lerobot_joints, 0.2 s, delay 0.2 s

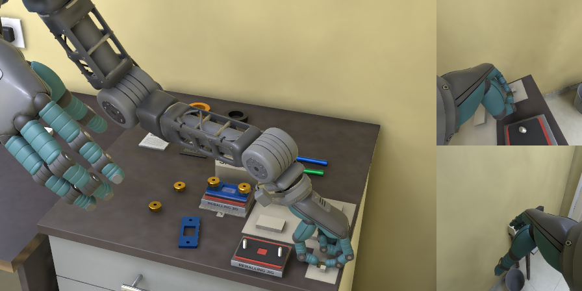R joints 89 41 -74 121 -139 86 -56, 571 -60 1243, 46 52 -72, 81 -58 10, 96, tips 15 -12 123, 21 106 124, 4 106 125, -13 107 122. L joints 11 21 -5 87 8 -61 37, 595 364 800, 7 -12 -99, -89 -46 0, 3, tips 18 -33 106, 19 -59 108, 6 -44 68, -10 -40 60. Torso joints 400. Base. Camera 966 -362 1547, -54 65 -53, 77 64 -1
{"right_j1.pos": 89.1, "right_j2.pos": 41.2, "right_j3.pos": -74.0, "right_j4.pos": 120.6, "right_j5.pos": -138.9, "right_j6.pos": 85.5, "right_j7.pos": -55.7, "right_grip.pos": 100, "right_thumb_x.pos": 14.9, "right_thumb_y.pos": -12.0, "right_thumb_z.pos": 123.1, "right_index_x.pos": 21.1, "right_index_y.pos": 105.6, "right_index_z.pos": 124.2, "right_middle_x.pos": 3.9, "right_middle_y.pos": 106.3, "right_middle_z.pos": 125.3, "right_ring_x.pos": -12.5, "right_ring_y.pos": 106.7, "right_ring_z.pos": 121.6, "left_j1.pos": 11.2, "left_j2.pos": 21.4, "left_j3.pos": -5.1, "left_j4.pos": 86.6, "left_j5.pos": 7.9, "left_j6.pos": -60.6, "left_j7.pos": 36.6, "left_grip.pos": 3, "left_thumb_x.pos": 18.0, "left_thumb_y.pos": -33.1, "left_thumb_z.pos": 106.1, "left_index_x.pos": 18.7, "left_index_y.pos": -58.9, "left_index_z.pos": 107.8, "left_middle_x.pos": 6.5, "left_middle_y.pos": -43.7, "left_middle_z.pos": 68.2, "left_ring_x.pos": -9.8, "left_ring_y.pos": -40.4, "left_ring_z.pos": 60.2, "t1.pos": 399.7, "forward.pos": 0.0, "left.pos": 0.0, "turn_left.pos": 0.0}

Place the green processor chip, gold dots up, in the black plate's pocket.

{"right_j1.pos": 89.1, "right_j2.pos": 41.1, "right_j3.pos": -74.0, "right_j4.pos": 120.6, "right_j5.pos": -138.9, "right_j6.pos": 85.5, "right_j7.pos": -55.7, "right_grip.pos": 100, "right_thumb_x.pos": 14.9, "right_thumb_y.pos": -12.0, "right_thumb_z.pos": 123.1, "right_index_x.pos": 21.1, "right_index_y.pos": 105.6, "right_index_z.pos": 124.3, "right_middle_x.pos": 3.9, "right_middle_y.pos": 106.3, "right_middle_z.pos": 125.3, "right_ring_x.pos": -12.6, "right_ring_y.pos": 106.7, "right_ring_z.pos": 121.6, "left_j1.pos": 11.3, "left_j2.pos": 21.6, "left_j3.pos": -5.0, "left_j4.pos": 87.0, "left_j5.pos": 8.2, "left_j6.pos": -61.4, "left_j7.pos": 36.4, "left_grip.pos": 0, "left_thumb_x.pos": 17.7, "left_thumb_y.pos": -35.6, "left_thumb_z.pos": 104.7, "left_index_x.pos": 19.3, "left_index_y.pos": -54.8, "left_index_z.pos": 106.3, "left_middle_x.pos": 6.5, "left_middle_y.pos": -43.7, "left_middle_z.pos": 65.2, "left_ring_x.pos": -9.8, "left_ring_y.pos": -41.4, "left_ring_z.pos": 58.2, "t1.pos": 399.6, "forward.pos": -0.1, "left.pos": 0.2, "turn_left.pos": 0.0}
